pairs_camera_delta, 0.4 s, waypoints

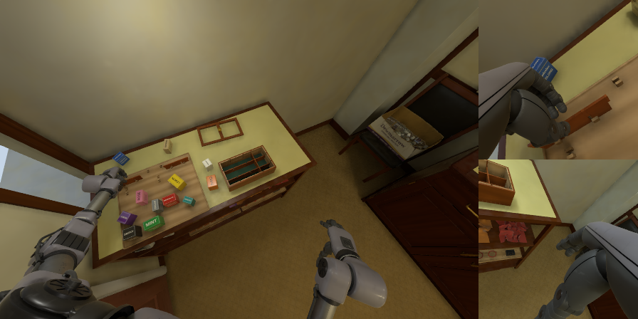R 318 301 610, 0 47 88, 34 -83 44, 96, tips 15 -12 123, 26 105 124, 5 106 125, -16 106 122, -40 102 103. L -649 110 913, 0 47 88, 42 80 -43, 13, tips 15 -33 124, 22 -61 125, 5 -61 125, -11 -40 65, -27 -38 59. Base. Camera 1783, 0 -47 -88

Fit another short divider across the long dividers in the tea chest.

R: position x=+0 y=+0 z=+0 rotation rx=+0.0 ry=+0.1 rz=+0.1 thumb thumb_x=+0 thumb_y=+0 thumb_z=+0 | L: position x=+0 y=+10 z=+19 rotation rx=+0.0 ry=-0.2 rz=+0.0 grip=-11 thumb thumb_x=+0 thumb_y=-5 thumb_z=+0 index index_x=+0 index_y=+7 index_z=+0 middle middle_x=+0 middle_y=+7 middle_z=+0 ring ring_x=+0 ring_y=+0 ring_z=+0 little little_x=+0 little_y=+0 little_z=+0 | base forward=+0 left=+0 turn_left=+0.0
